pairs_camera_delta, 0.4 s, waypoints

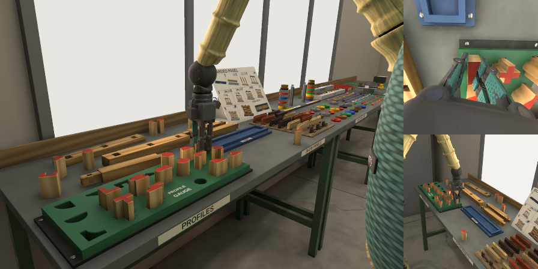R 1 34 916, -1 95 31, 52 27 -81, 21. Base. Camera 354, 1 -96 -29

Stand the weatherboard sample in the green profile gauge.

position x=-4 y=+3 z=+0 rotation rx=-0.2 ry=+0.0 rz=-0.1 grip=-10 | base forward=+0 left=+0 turn_left=+0.0
